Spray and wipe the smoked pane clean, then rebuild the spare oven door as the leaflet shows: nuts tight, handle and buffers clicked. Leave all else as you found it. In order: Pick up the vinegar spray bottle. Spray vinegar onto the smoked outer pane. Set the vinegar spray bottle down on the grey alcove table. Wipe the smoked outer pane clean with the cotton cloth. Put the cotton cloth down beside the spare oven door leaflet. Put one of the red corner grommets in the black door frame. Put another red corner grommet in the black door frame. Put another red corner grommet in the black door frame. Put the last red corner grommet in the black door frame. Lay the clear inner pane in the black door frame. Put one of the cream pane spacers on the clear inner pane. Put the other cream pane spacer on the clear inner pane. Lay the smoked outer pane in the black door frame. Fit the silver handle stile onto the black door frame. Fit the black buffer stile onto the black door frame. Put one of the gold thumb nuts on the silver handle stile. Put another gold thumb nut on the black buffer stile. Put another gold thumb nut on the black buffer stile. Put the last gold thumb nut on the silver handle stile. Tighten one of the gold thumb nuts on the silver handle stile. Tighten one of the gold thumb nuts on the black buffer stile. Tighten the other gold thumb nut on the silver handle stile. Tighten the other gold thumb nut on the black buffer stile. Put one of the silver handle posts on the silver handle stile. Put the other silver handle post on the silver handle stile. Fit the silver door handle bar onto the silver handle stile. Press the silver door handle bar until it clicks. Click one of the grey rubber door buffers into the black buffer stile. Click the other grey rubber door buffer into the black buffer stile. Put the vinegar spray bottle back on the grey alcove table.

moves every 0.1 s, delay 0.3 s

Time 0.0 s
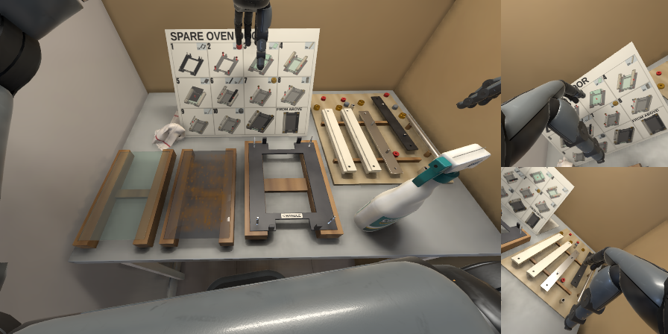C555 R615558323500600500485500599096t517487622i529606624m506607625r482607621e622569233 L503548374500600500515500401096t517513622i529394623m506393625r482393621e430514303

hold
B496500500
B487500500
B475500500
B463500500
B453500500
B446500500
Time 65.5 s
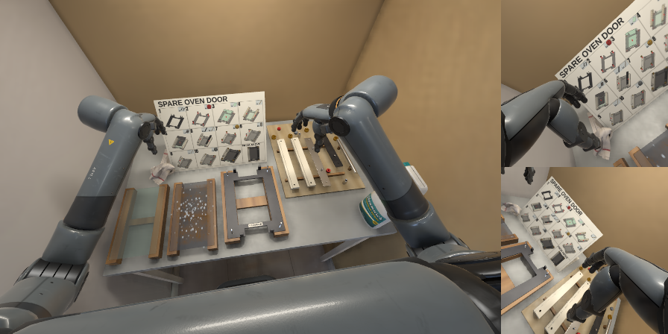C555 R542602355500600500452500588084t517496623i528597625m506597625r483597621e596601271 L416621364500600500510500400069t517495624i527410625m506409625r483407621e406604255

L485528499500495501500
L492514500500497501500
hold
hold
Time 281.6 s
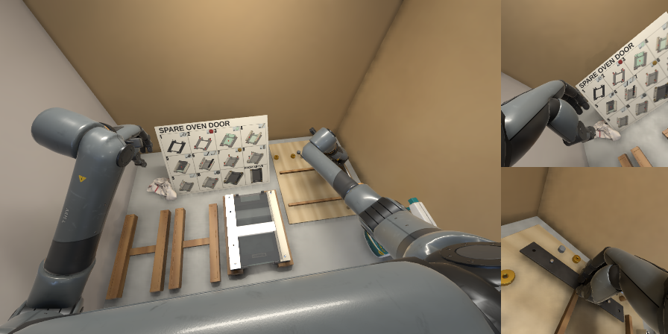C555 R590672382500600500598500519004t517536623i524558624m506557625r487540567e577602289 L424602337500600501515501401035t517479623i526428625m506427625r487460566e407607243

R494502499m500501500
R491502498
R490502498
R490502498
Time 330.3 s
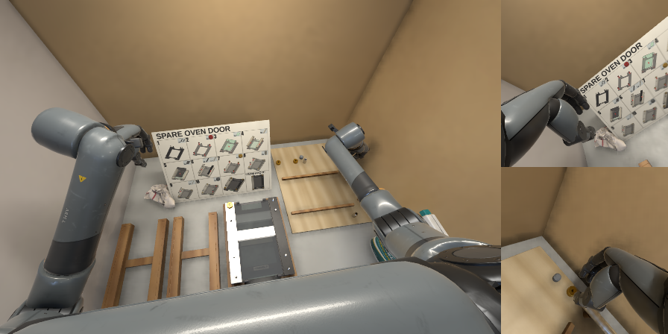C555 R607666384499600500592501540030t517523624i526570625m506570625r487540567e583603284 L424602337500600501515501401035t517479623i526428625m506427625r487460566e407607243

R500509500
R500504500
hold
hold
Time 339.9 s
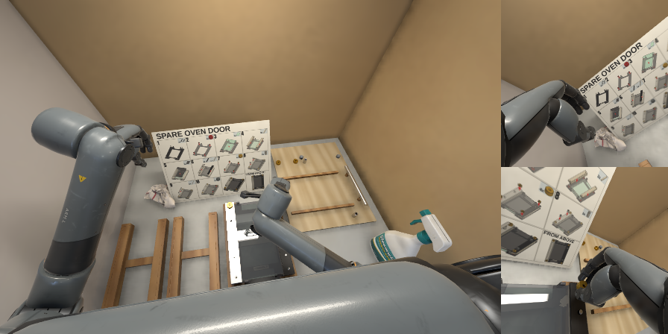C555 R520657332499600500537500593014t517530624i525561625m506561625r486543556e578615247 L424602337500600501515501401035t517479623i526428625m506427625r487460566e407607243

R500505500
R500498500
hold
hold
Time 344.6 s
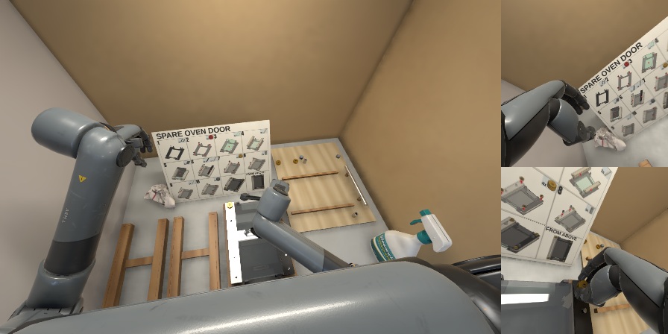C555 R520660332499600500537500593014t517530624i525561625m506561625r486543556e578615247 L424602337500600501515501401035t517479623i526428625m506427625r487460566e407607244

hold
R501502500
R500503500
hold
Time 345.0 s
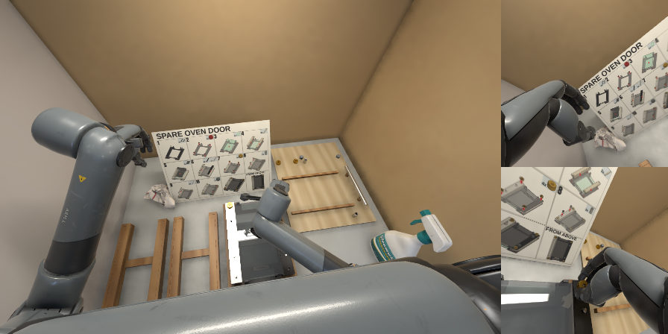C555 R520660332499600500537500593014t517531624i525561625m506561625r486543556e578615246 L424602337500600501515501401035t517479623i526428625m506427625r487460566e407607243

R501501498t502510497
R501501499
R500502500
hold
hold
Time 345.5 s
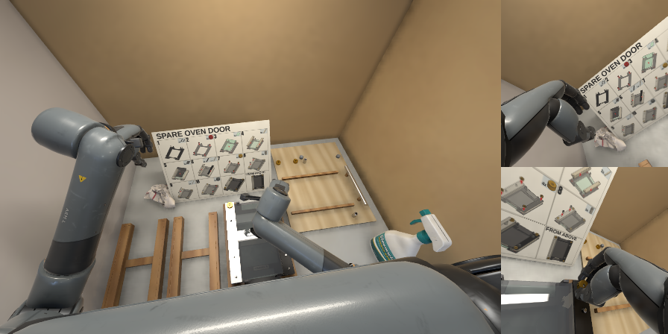C555 R520660331499600500537500593014t517531624i525561625m506561625r486543556e578615246 L424602337500600501515501401035t517479623i526428625m506427625r487460566e407607243

hold
hold
R499500499
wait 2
R500502500
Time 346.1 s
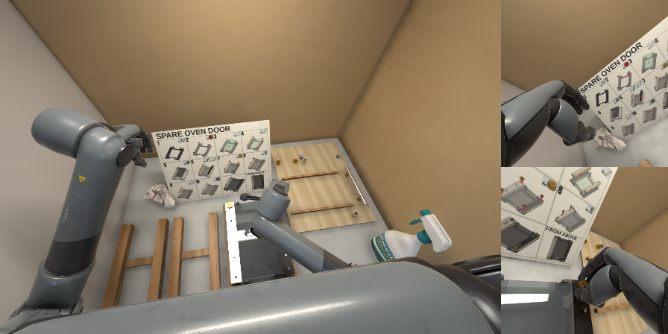C555 R520660331499600500537500593014t518531624i525561625m506561625r486543556e578615246 L424602337500600501515501401035t517479623i526428625m506427625r487460566e407607243

hold
R500502500
R499502500
R499501500
hold
R500501501
Rt500509498i500494498m500496499
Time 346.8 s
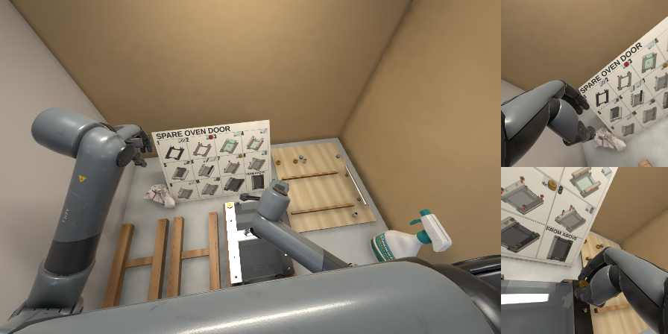C555 R520660332499600500537500593013t517531624i525561625m506561625r486543556e578615247 L424602337500600501515501401035t517479623i526428625m506427625r487460566e407607243

hold
R500502500
R499501501
R499500501
R500500501
R500501500
R500502500
hold
R500502500
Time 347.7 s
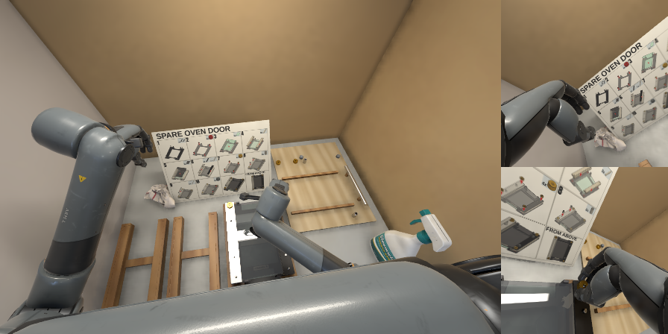C555 R520660332499600500537500593014t517530624i525560625m506561625r486543556e578615247 L424602337500600501515501401035t517479623i526428625m506427625r487460566e407607243

R500501501
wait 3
R501502500t502510497
hold
R500503501
R501502501
R502500501
R502501500
hold
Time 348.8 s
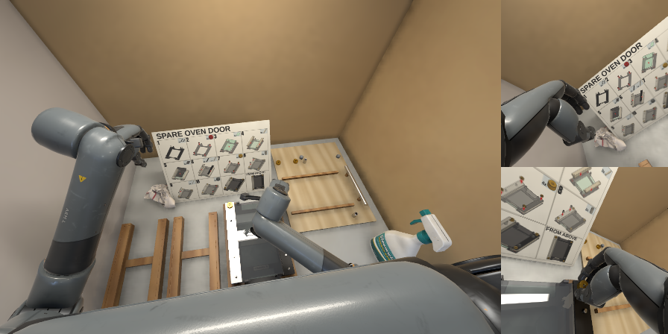C555 R520660332499600500537500593014t517530624i525560624m506561625r486543556e578615247 L424602337500600501515501401035t517479623i526428625m506427625r487460566e407607244

R501502500
hold
hold
R503501500
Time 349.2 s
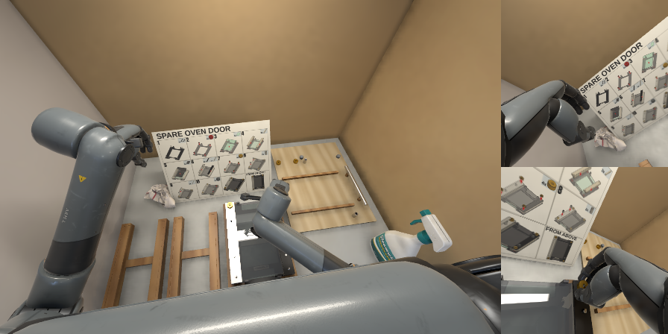C555 R520660332499600500537500593014t517530624i525560624m506560625r486543556e578615246 L424602337500600501515501401035t517479623i526428625m506427625r487460566e407607243

R502501500
R501501500500500499500
R501502500
hold
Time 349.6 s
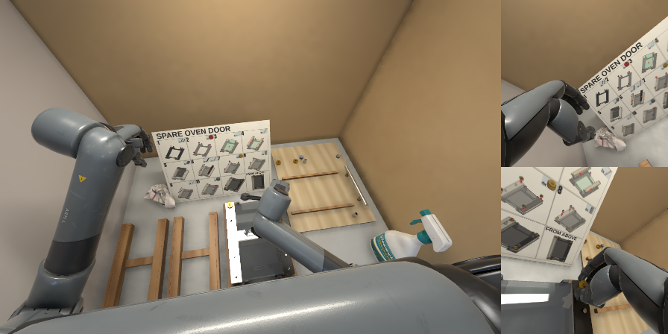C555 R520660332499600500537500593014t518530624i525560625m506560625r486543556e578615246 L424602337500600501515501401035t517479623i526428625m506427625r487460566e407607243

R501503500
R502502500
R503501499
R502501499
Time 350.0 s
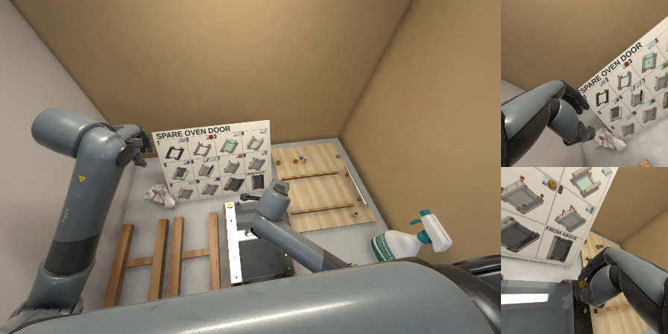C555 R520660332499600501536500593014t518530624i525560625m506560625r486543556e578615247 L424602337500600501515501401035t517479623i526428625m506427625r487460566e407607244

R501502499
hold
R501503500
hold
R502501498
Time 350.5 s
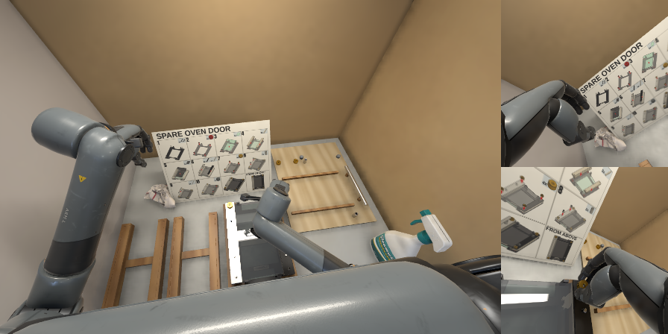C555 R520660332499600501536500593014t518530624i525561625m506561625r486543556e578615246 L424602337500600501515501401035t517479623i526428625m506427625r487460566e407607243

hold
R501501500
R501502500
hold
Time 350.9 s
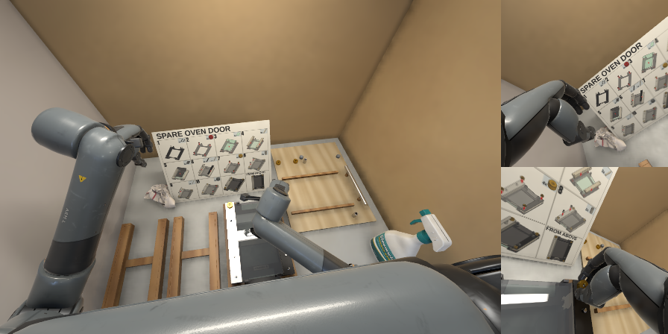C555 R520660331499600501536500593014t518531624i525561625m506561625r486543556e578615246 L424602337500600501515501401035t517479623i526428625m506427625r487460566e407607243

R501503500t500509498
hold
R501501498
hold
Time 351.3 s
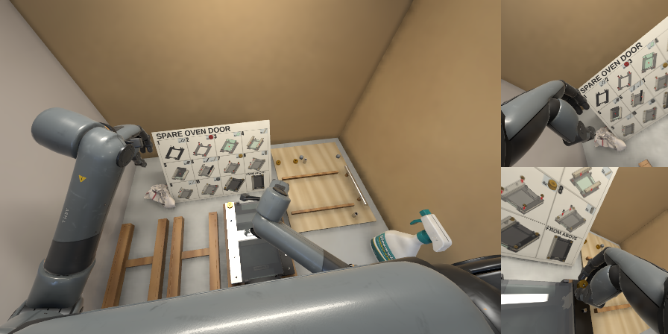C555 R520660332499600501536500593014t518531624i525561625m506561625r486543556e578615246 L424602337500600501515501401035t517479623i526428625m506427625r487460566e407607244

R501501499
R501502500
hold
R501503500
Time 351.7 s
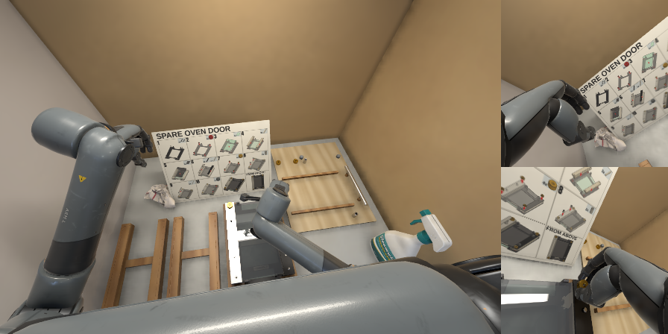C555 R520660331500600501536500593014t517531624i525561625m506561625r486543556e578615246 L424602337500600501515501401035t517479623i526428625m506427625r487460566e407607243

R501503499
R500501498
R500501499
hold
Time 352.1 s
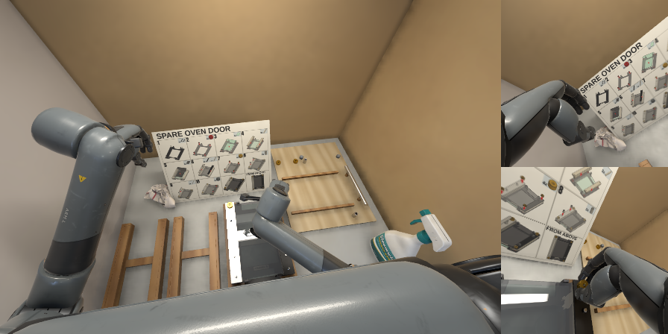C555 R520660332500600501536500593014t517531624i525561625m506561625r486543556e578615246 L424602337500600501515501401035t517479623i526428625m506427625r487460566e407607244

R500502499
R500503499
hold
hold
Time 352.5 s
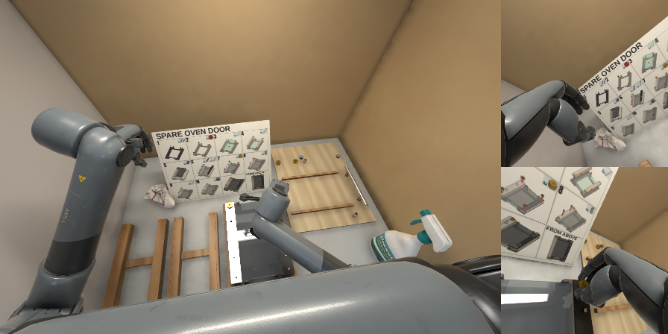C555 R520660331500600500536500593014t517531624i525561625m506561625r486543556e577615246 L424602337500600501515501401035t517479623i526428625m506427625r487460566e407607243

R499501498
R498501497
R498500497
R499500499
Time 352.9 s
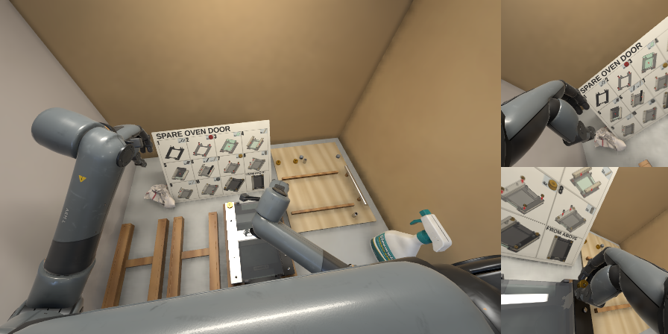C555 R520660332500600501537500593014t517531624i525561625m506561625r486543556e577615246 L424602337500600501515501401035t517479623i526428625m506427625r487460566e407607243

R499501500
R499501500
R499502500
hold
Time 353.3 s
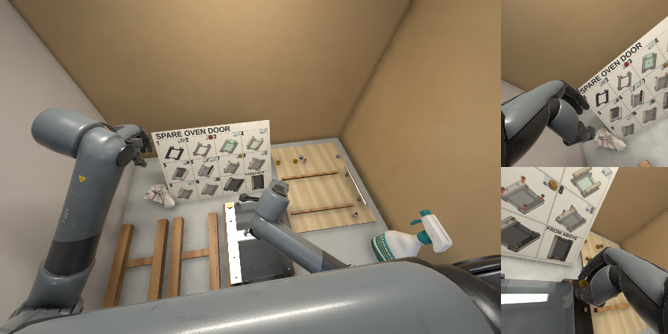C555 R520660331500600500537500593013t517532624i525562625m506562625r486543556e577615246 L424602337500600501515501401035t517479623i526428625m506427625r487460566e407607243

R499502500
R498501500
R497500501
hold
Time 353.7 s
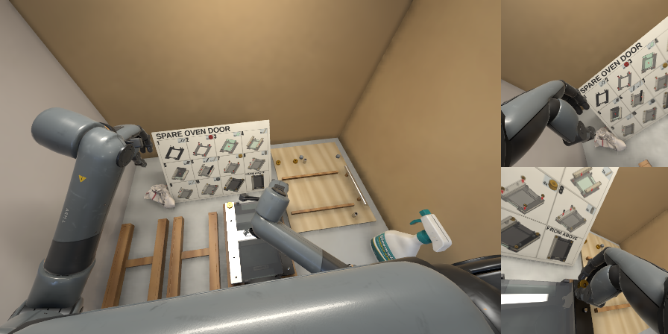C555 R519660332500600500537500593013t517532624i525561625m506562625r486543556e577615246 L424602337500600501515501401035t517479623i526428625m506427625r487460566e407607243

R497499501
R498499501
R499500500
R499501500
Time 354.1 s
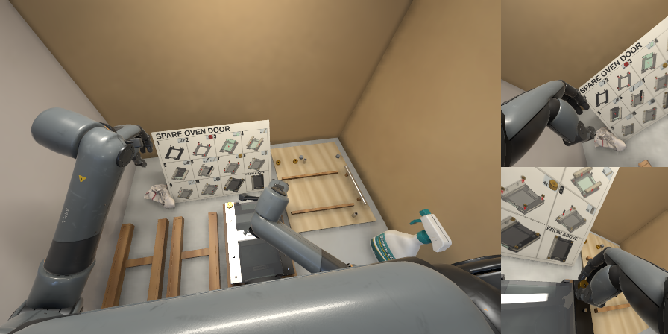C555 R519660332500600500537500593013t516531624i525561625m506562625r486543556e576615247 L424602337500600501515501401035t517479623i526428625m506427625r487460566e406607243

R499502500
R499502500
R498502501
R498501502
R499500501
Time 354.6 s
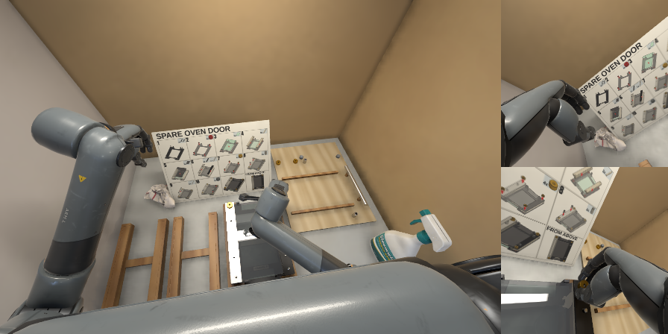C555 R519660332500600500537500593013t516531624i525561625m506562625r486543556e577615246 L424602337500600501515501401035t517479623i526428625m506427625r487460566e407607244

R500501501
hold
R500502500
hold
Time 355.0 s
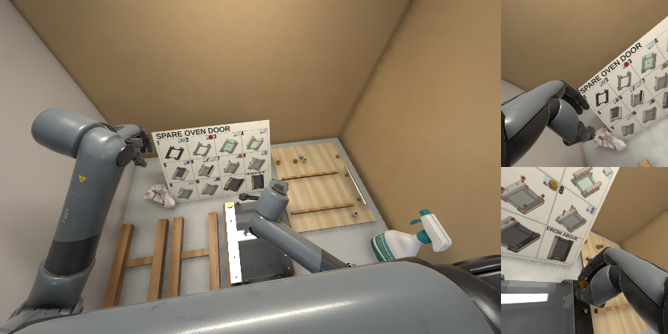C555 R519660332500600500537500593014t516531624i525560625m506562625r486543556e577615247 L424602337500600501515501401035t517479623i526428625m506427625r487460566e407607244

hold
R500501502
R500501503
R501500503
R501499502t502510498i500497499
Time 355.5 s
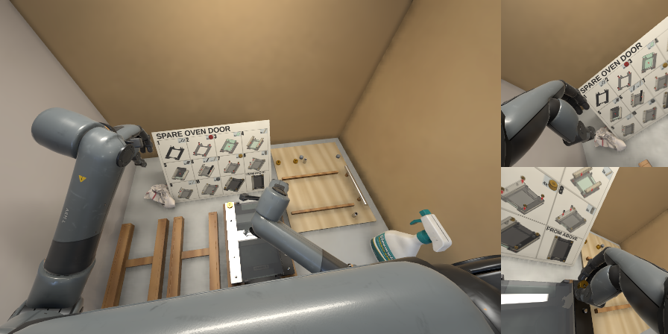C555 R520660332500600500536500593014t516530624i525560625m506561625r486543556e577615247 L424602337500600501515501401035t517479623i526428625m506427625r487460566e407607244

R501499501
R500500501
R500501501
R500502501
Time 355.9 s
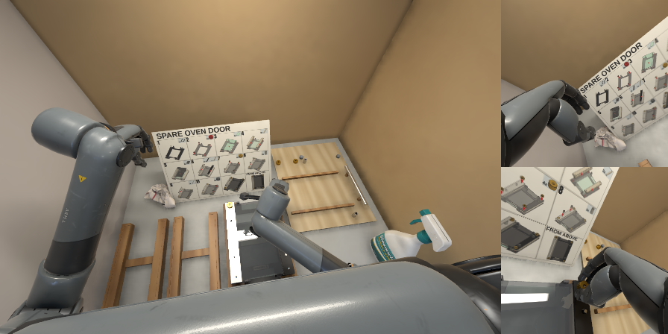C555 R520660332500600500536500593014t517529624i525559624m506560625r486543556e577615247 L424602337500600501515501401035t517479623i526428625m506427625r487460566e407607244

R500503501
R501502501
R502501502
R502500501
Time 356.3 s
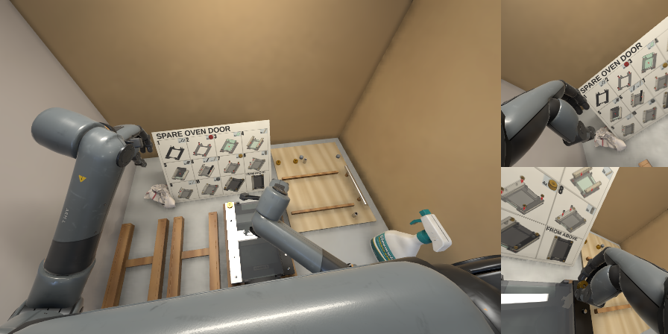C555 R520660332500600500536500593014t517530624i525560624m506561625r486543556e577615247 L424602337500600501515501401035t517479623i526428625m506427625r487460566e407607244

R501501500
hold
R501502500
hold
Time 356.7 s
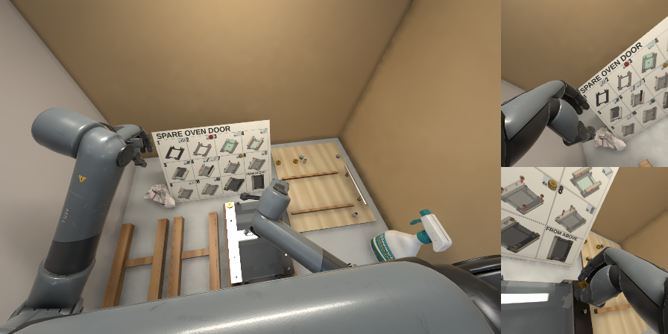C555 R520660332499600500536500593014t517530624i525560624m506560625r486543556e577615246 L424602337500600501515501401035t517479623i526428625m506427625r487460566e407607244

hold
R503501500
R504501500
R504501501
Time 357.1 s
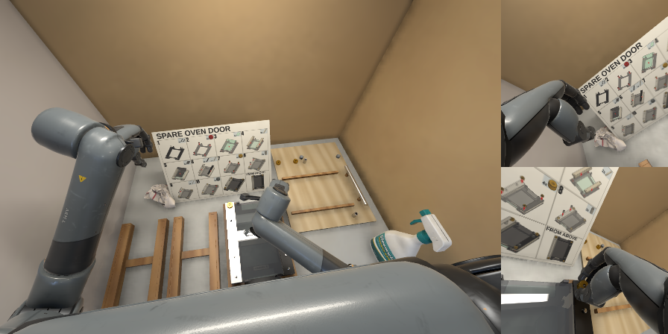C555 R520660332499600500536500593014t517530624i525560624m506561625r486543556e577615246 L424602337500600501515501401035t517479623i526428625m506427625r487460566e407607244

R504499499
R503500499
R501501499
R501502499
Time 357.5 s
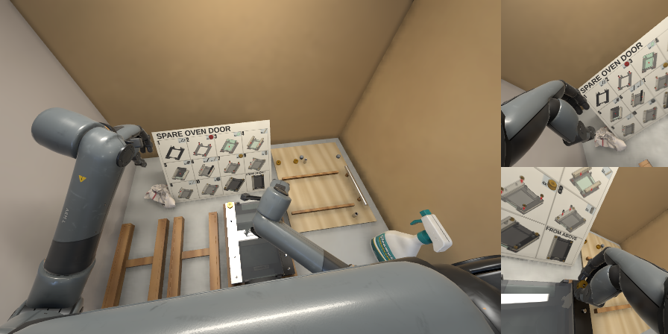C555 R521660332499600500536500593014t518530624i525560625m506560625r486543556e578615246 L424602337500600501515501401035t517479623i526428625m506427625r487460566e407607244

R501503499
R501503500
R502503499
R503501498
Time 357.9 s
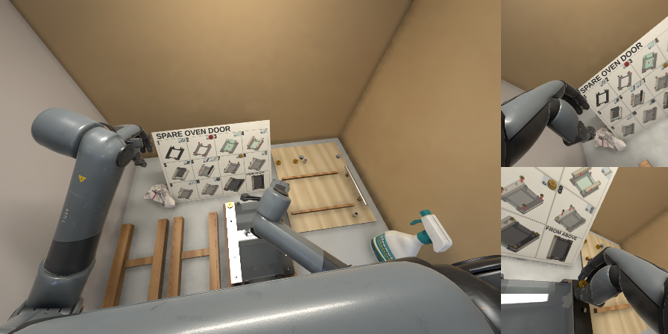C555 R520660332499600500536500593014t518531624i525561625m506561625r486543556e577615246 L424602337500600501515501401035t517479623i526428625m506427625r487460566e407607243

hold
R502502499
hold
Rt499508497i500494498m500495498
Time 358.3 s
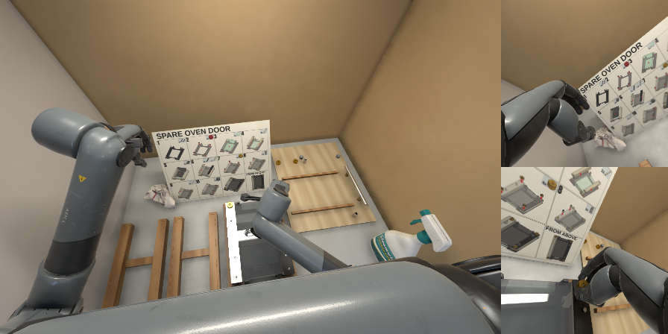C555 R520660331499600500536500593014t518531624i525562625m506561625r486543556e578615245 L424602337500600501515501401035t517479623i526428625m506427625r487460566e407607243

hold
hold
R500500500500500500500
hold
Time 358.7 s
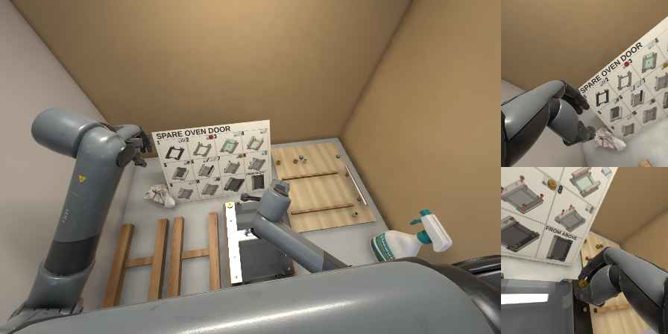C555 R520660331499600501536500593014t518531624i525561625m506561625r486543556e578615245 L424602337500600501515501401035t517479623i526428625m506427625r487460566e407607243

hold
hold
R500500500
hold
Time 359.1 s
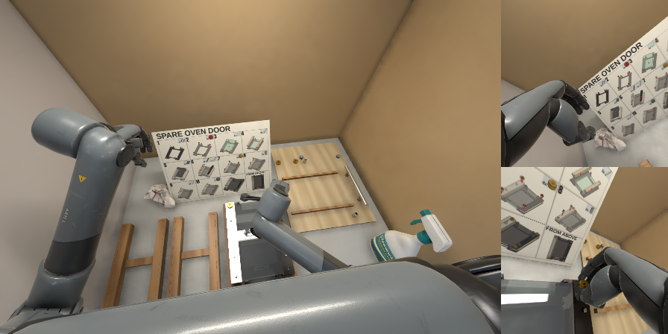C555 R520660332499600501536500593014t517530623i525561624m506561625r486543556e577615245 L424602337500600501515501401035t517479623i526428625m506427625r487460566e407607243

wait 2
Rt500507499i500496499m500497499
Rt500503500i500499500m500499500
Rt500499500i500501500m500501500
Ri500501500m500501500
Rt500498500i500502500m500502500
Rt500498500i500502500m500502500
Rt500495500i501506500m500506500r500499501
Rt500492500i501506500m500507500r500499505
Rt500492500r500497506
Rt500497500i500503500r500498507
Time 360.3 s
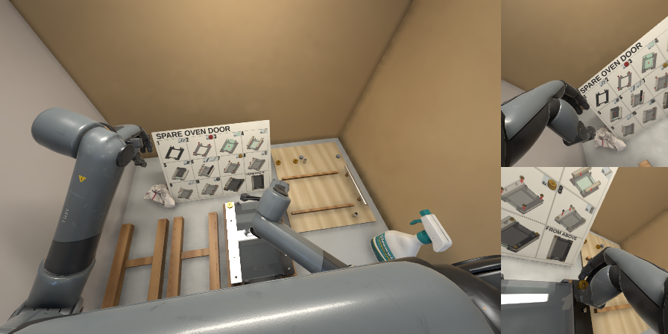C555 R520660332499600500536500593019t517528624i525564625m506564625r486543556e577615246 L424602337500600501515501401035t517479623i526428625m506427625r487460566e407607243

Rt500501500r500499505
Rt500503500r500500504
Rm500500499
hold
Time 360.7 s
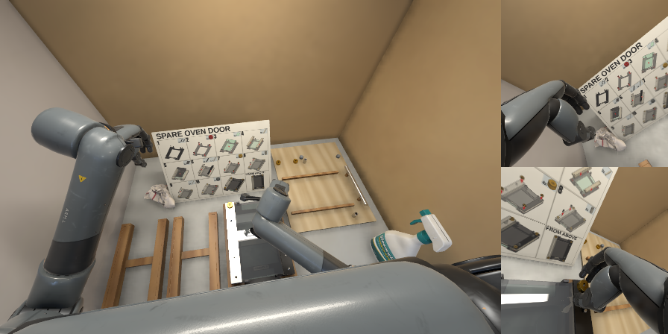C555 R520660332499600500536500593032t517521624i526570625m506570625r487540563e577615246 L424602337500600501515501401035t517479623i526428625m506427625r487460566e407607243

R500499500r500500501
R501491499
R502482499
R501478499
R500478499
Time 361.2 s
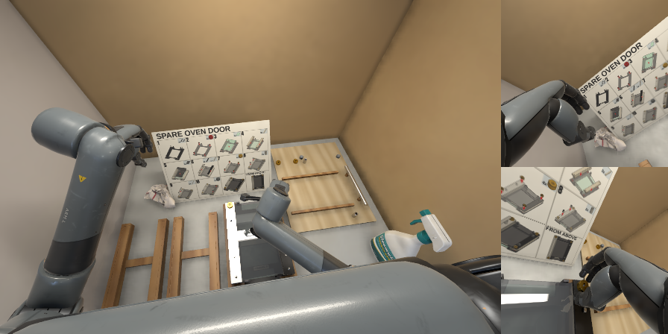C555 R520660332499600500536500593030t517523624i526570625m506570624r487540566e577615245 L424602337500600501515501401035t517479623i526428625m506427625r487460566e407607243

R500485500
hold
R500499500
hold
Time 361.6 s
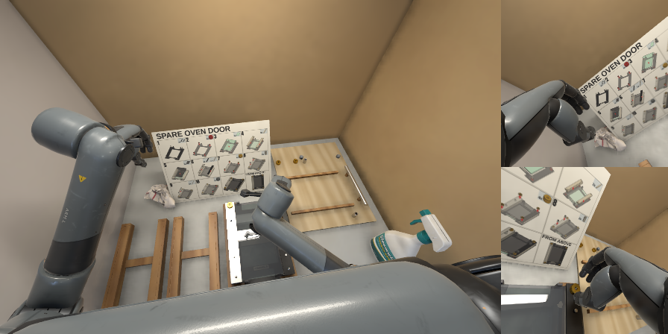C555 R520650331499600501536500593030t517523624i526570625m506570624r487540567e577615246 L424602337500600501515501401035t517479623i526428625m506427625r487460566e407607243

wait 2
R500498500 L500498500
R500492500e501492502 L500492500e500492500
R500484501e501483502 L500483500e500483500
R500478500e500479501 L500478500e500478500
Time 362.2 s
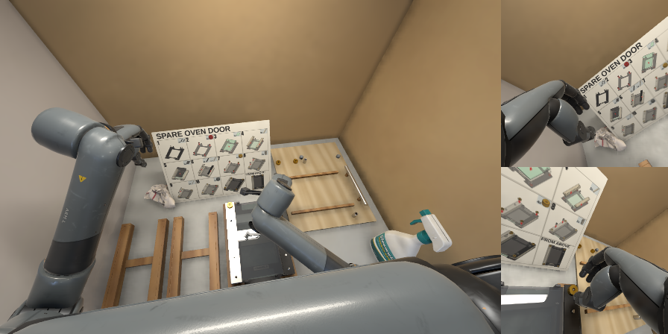C555 R521650331499600500536500593030t517523624i526570625m506570624r487540567e577615246 L424602337500600501515501401035t517479623i526428625m506427625r487460566e407607244

R500477499e499479500 L500477499e500479501
R500480500e500480500 L500480499e500480500
R500487500e500483500 L500487500e500483498
R500495500e500491500 Le500492498
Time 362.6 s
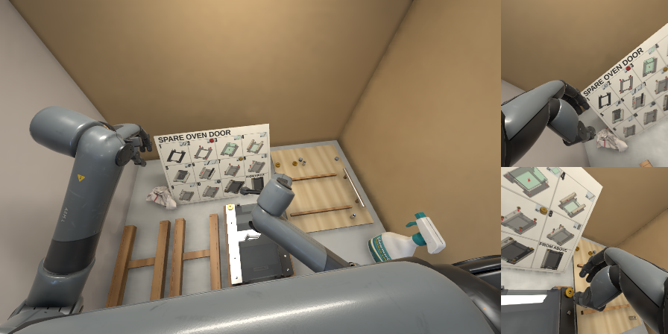C555 R520649331499600500536500593030t517523624i526570625m506570624r487540567e577614246 L424601337500600501515501401035t517479623i526428625m506427625r487460566e407606244

hold
R501500500
hold
hold
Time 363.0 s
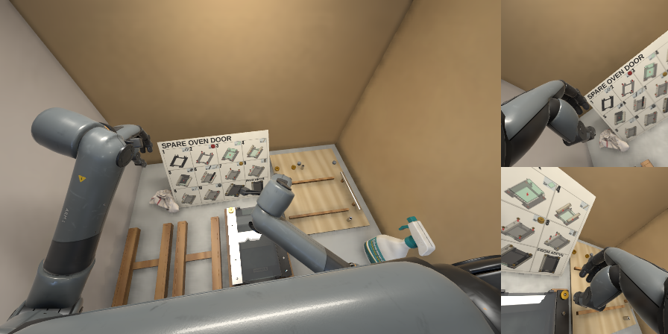C555 R520650331499600500536500593030t517523624i526570625m506570624r487540567e577615246 L424602337500600501515500401035t517479623i526428625m506427625r487460566e407607243

R502501510500496500500
R504504522500491500500
R507509536499484500500
R509512548499479500500 L501500501
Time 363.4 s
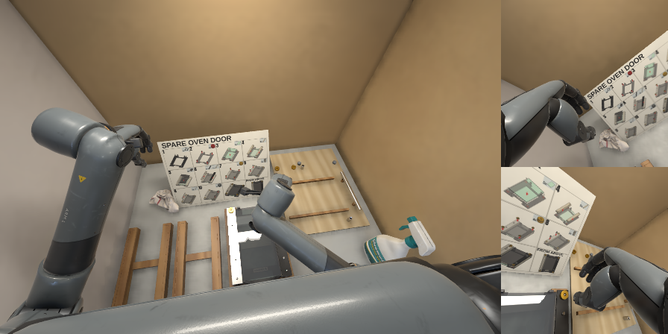C555 R521650332499600500536500593030t517523624i526570625m506570624r487540567e578615247 L424602337500600501515501401035t517479623i526428625m506427625r487460566e407607243

R511512555500476500500e520486539
R512513558501475501500e520483543
R512513558500475501500
R511515557500475501500
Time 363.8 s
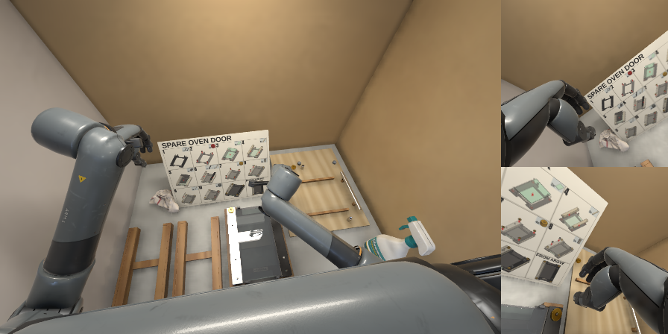C555 R523654349500600499510501599030t517523624i526570625m506570624r487540567e584611261 L424602337500600501515501401035t517479623i526428625m506427625r487460566e407607243

R510520551501479501500
R509525543501484501500
R507524530501490500500
R505519518501495500500
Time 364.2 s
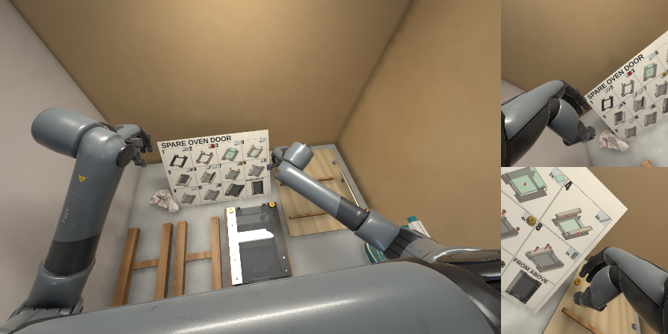C555 R528661374500600499473501596030t517524624i526570625m506570624r487540567e587603280 L424602337500600501515501401035t517479623i526428625m506427625r487460566e407607243

R502511507
hold
hold
hold
